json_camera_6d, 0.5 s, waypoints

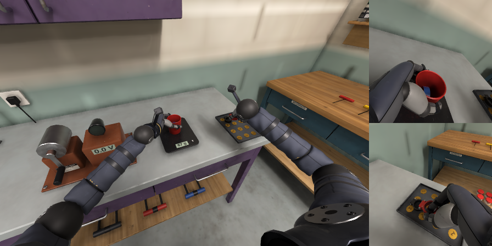R 244 -29 720, -30 35 89, 84 -34 42, 0, tips 16 39 125, 17 50 125, 6 43 68, -10 41 60, -22 40 55. L -39 -3 712, 78 13 61, 44 58 -68, 55, tips 15 -11 124, 21 -81 125, 4 -82 125, -13 -84 122, -27 -79 109. Camera 530, 0 -76 -65
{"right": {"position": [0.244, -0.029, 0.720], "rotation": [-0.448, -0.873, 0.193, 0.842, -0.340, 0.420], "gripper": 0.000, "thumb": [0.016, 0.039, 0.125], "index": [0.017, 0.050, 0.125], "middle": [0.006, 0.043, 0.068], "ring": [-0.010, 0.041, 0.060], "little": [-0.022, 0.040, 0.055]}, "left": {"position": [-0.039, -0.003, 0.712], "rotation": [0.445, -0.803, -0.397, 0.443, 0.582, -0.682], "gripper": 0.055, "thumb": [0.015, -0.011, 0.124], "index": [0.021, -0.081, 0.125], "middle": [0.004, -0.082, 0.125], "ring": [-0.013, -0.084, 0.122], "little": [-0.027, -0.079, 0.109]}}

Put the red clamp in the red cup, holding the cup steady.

{"right": {"position": [0.172, -0.069, 0.674], "rotation": [-0.666, -0.744, 0.052, 0.583, -0.476, 0.659], "gripper": 0.000, "thumb": [0.017, 0.046, 0.122], "index": [0.018, 0.047, 0.125], "middle": [0.006, 0.044, 0.067], "ring": [-0.010, 0.040, 0.061], "little": [-0.021, 0.040, 0.055]}, "left": {"position": [-0.039, -0.003, 0.712], "rotation": [0.444, -0.804, -0.396, 0.443, 0.581, -0.682], "gripper": 0.053, "thumb": [0.015, -0.012, 0.124], "index": [0.021, -0.081, 0.125], "middle": [0.004, -0.080, 0.125], "ring": [-0.013, -0.083, 0.122], "little": [-0.027, -0.080, 0.109]}}
